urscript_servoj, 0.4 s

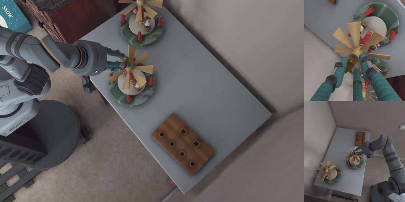R joints 20 41 -4 83 1 95 -172, 499 -279 240, 59 -7 -80, -80 10 -59, 34. Torso joints 511. Camera 323 -652 1051, 20 23 -95, 77 -63 0
servoj([0.3473, 0.7072, -0.0708, 1.4407, 0.0090, 1.6602, -3.0026])
rq_move(188)
set_torso([0.511])

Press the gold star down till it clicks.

servoj([0.6214, 0.3521, -0.0788, 1.3763, 0.0569, 1.6932, -3.0086])
